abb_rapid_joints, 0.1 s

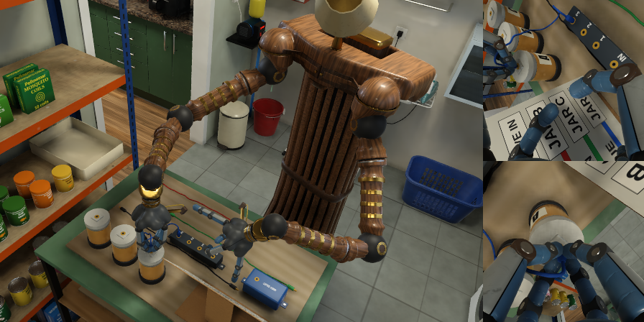R joints 20 69 -71 71 64 -87 31, 857 -42 182, 15 17 -97, 96 22 19, 6, tips 0 -14 179, 10 0 179, 0 12 179, -17 0 178. L joints 57 46 -75 112 68 -75 49, 700 101 203, 30 -64 -71, -95 -22 -21, 28, tips 0 24 163, 146 0 158, 0 -23 163, -146 0 157. Torso joints 439. Base. Camera 1339 731 1364, -58 -50 -65, -71 69 11
T_ROB_R: MoveAbsJ [20.3,68.8,-70.6,70.8,63.9,-86.7,30.6], vmax, fine, tool0;
T_ROB_R: g_MoveTo 6.3;
T_ROB_R: Set_thumb [0.0,-13.7,178.6];
T_ROB_R: Set_index [10.0,0.3,178.5];
T_ROB_R: Set_middle [-0.5,12.3,178.8];
T_ROB_R: Set_ring [-16.8,0.1,178.3];
T_ROB_L: MoveAbsJ [57.4,45.5,-74.9,111.9,68.3,-74.6,48.8], vmax, fine, tool0;
T_ROB_L: g_MoveTo 28.0;
T_ROB_L: Set_thumb [0.0,24.1,162.9];
T_ROB_L: Set_index [145.8,0.0,157.8];
T_ROB_L: Set_middle [-0.1,-23.5,162.7];
T_ROB_L: Set_ring [-145.7,0.1,157.5];
Set_torso [439.5];
Set_base [0.0,0.0,0.0];

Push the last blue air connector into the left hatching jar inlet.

T_ROB_R: MoveAbsJ [20.1,68.2,-70.8,70.2,63.5,-86.1,30.2], vmax, fine, tool0;
T_ROB_R: g_MoveTo 0.0;
T_ROB_R: Set_thumb [-3.0,13.3,159.6];
T_ROB_R: Set_index [-19.1,-3.7,157.6];
T_ROB_R: Set_middle [-3.5,-20.7,155.8];
T_ROB_R: Set_ring [24.0,-1.1,145.4];
T_ROB_L: MoveAbsJ [57.4,45.6,-74.9,111.8,68.4,-74.6,48.7], vmax, fine, tool0;
T_ROB_L: g_MoveTo 28.2;
T_ROB_L: Set_thumb [0.0,24.0,162.9];
T_ROB_L: Set_index [145.9,0.0,158.1];
T_ROB_L: Set_middle [-0.1,-23.1,162.7];
T_ROB_L: Set_ring [-145.8,0.1,157.4];
